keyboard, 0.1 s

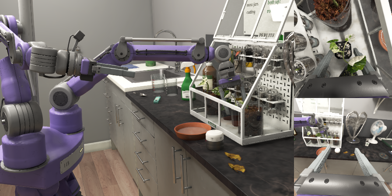R -69 140 949, 93 25 27, 27 2 -96, 80. L 348 379 1286, 18 95 -27, -98 17 -6, 70. Camera 1340, -2 23 97, 100 7 0

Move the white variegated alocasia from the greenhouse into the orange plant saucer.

L> w1 x3
